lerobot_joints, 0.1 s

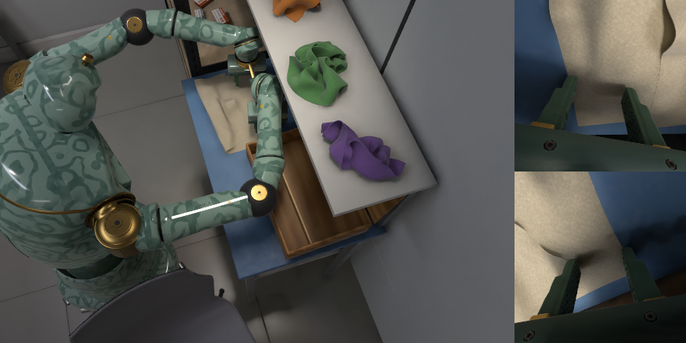R joints 107 26 -83 80 -132 115 -41, 631 -135 19, 0 2 -100, 84 -55 -1, 46. L joints 124 -4 -122 46 -89 94 -108, 681 35 22, 2 7 -100, -84 55 2, 49. Torso joints 128. Base. Camera 237 -623 1144, 23 32 -92, 80 -59 0
{"right_j1.pos": 106.5, "right_j2.pos": 26.2, "right_j3.pos": -83.0, "right_j4.pos": 80.2, "right_j5.pos": -131.7, "right_j6.pos": 114.7, "right_j7.pos": -41.0, "right_grip.pos": 42, "left_j1.pos": 123.6, "left_j2.pos": -4.4, "left_j3.pos": -122.5, "left_j4.pos": 45.6, "left_j5.pos": -88.8, "left_j6.pos": 94.4, "left_j7.pos": -108.4, "left_grip.pos": 45, "t1.pos": 128.2, "forward.pos": 0.0, "left.pos": 0.0, "turn_left.pos": 0.0}

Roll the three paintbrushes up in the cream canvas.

{"right_j1.pos": 105.5, "right_j2.pos": 26.2, "right_j3.pos": -83.1, "right_j4.pos": 80.2, "right_j5.pos": -132.0, "right_j6.pos": 113.8, "right_j7.pos": -40.6, "right_grip.pos": 42, "left_j1.pos": 122.5, "left_j2.pos": -4.6, "left_j3.pos": -122.6, "left_j4.pos": 45.2, "left_j5.pos": -89.0, "left_j6.pos": 93.5, "left_j7.pos": -108.0, "left_grip.pos": 45, "t1.pos": 128.2, "forward.pos": 0.0, "left.pos": 0.0, "turn_left.pos": 0.0}
